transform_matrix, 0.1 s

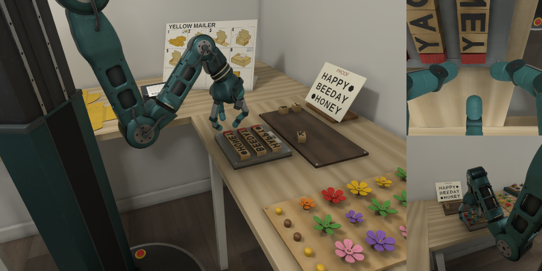R 330 198 907, -9 17 -98, -99 8 10, 39, tips 0 -28 153, 24 14 152, -24 14 152. Base. Camera 434 -594 1317, -19 85 -49, 98 17 -9
matrix: -0.091 -0.992 -0.087 0.330 -0.983 0.075 0.169 0.198 -0.161 0.101 -0.982 0.907; gripper: 0.039; thumb: 0.000 -0.028 0.153; index: 0.024 0.014 0.152; middle: -0.024 0.014 0.152
base: 0.000 0.000 0.000

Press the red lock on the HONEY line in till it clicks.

matrix: -0.092 -0.991 -0.096 0.323 -0.986 0.078 0.146 0.194 -0.137 0.108 -0.985 0.907
